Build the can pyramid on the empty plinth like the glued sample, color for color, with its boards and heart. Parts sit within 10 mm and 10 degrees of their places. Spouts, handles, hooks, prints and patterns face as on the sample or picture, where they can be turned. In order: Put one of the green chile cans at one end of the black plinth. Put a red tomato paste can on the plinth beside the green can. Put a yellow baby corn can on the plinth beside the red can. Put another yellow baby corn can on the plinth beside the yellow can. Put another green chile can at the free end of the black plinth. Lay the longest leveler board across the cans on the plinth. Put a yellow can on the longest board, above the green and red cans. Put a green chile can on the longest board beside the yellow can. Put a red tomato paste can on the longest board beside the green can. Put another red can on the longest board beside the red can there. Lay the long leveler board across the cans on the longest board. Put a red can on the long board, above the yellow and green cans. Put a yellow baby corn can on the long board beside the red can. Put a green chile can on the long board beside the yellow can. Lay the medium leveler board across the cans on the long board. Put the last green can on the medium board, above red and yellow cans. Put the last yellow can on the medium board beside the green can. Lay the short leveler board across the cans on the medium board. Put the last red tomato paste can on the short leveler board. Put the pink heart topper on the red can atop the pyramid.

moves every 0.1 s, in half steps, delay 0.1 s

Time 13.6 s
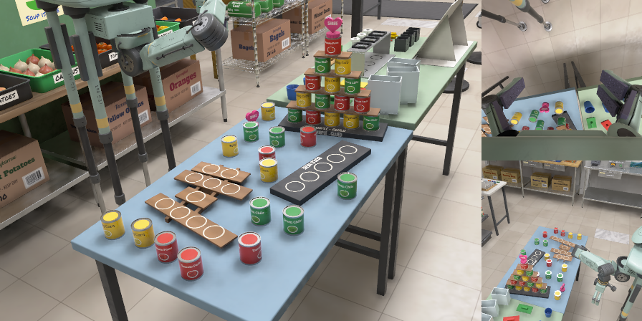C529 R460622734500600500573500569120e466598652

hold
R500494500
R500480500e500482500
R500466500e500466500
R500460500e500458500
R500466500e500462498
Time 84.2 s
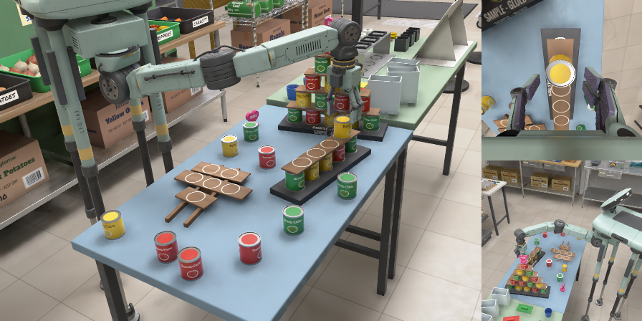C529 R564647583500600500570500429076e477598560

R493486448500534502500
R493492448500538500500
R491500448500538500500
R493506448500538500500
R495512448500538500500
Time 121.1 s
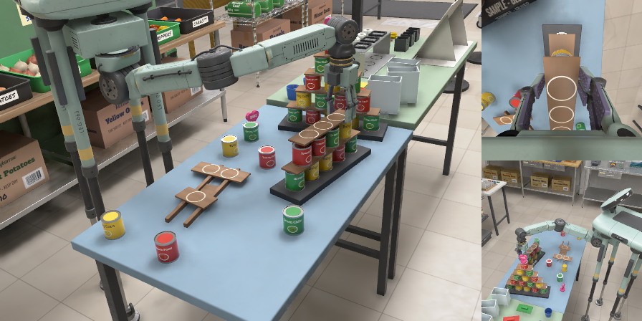C529 R562649583500600500573500431057e476599558

R500508500
R500502500
hold
hold
R500502500500500500519
hold
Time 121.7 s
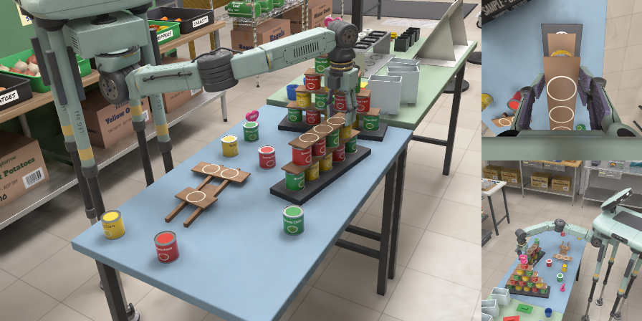C529 R562651583500600500573500431057e476600557

hold
hold
hold
hold
R500492500
R500480500
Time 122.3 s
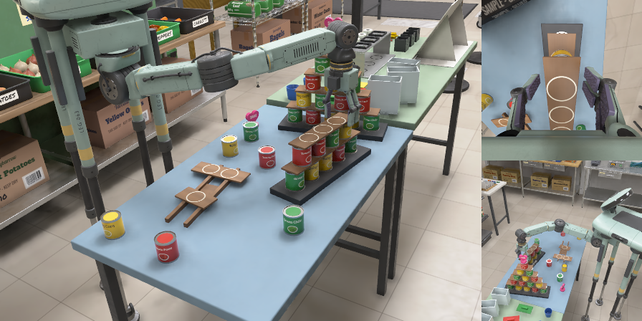C529 R562651583500600500573500431076e476601557

R487464502500502500500
R467454502
R441458501500508500500
R416472501500516500500
R402496502502520502500
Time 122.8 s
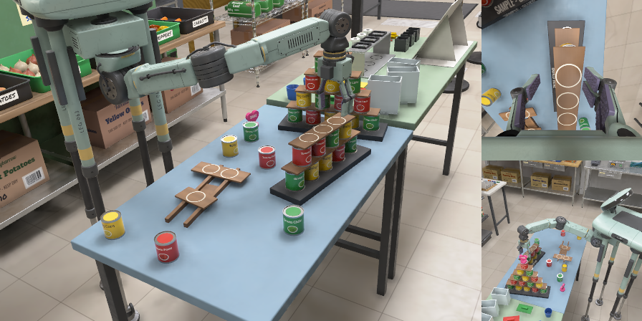C529 R556642584501600500571499429076e472595552

R400516502502522502500
R400534502502524502500
R402544502502524502500e438514440
R406552503502524502500e443520447
R412554502502522502500
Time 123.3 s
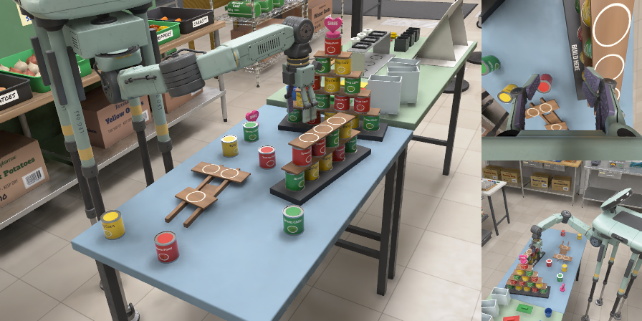C529 R529647584501600500555499416076e454594534

R416560503500522502500
R422562502500520502500
R441558501502516502500
R461548501
R477538502502504500500
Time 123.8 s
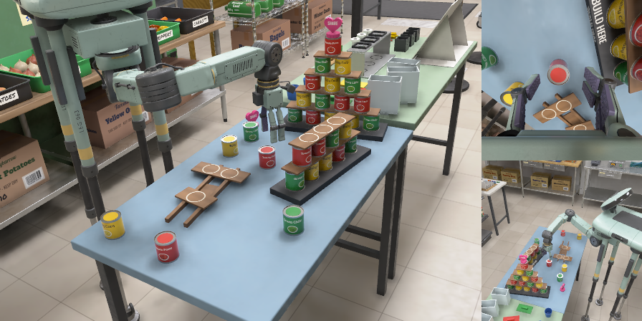C529 R509662585500600500538499408076e442599524

R490526500
R496516499
hold
hold
hold
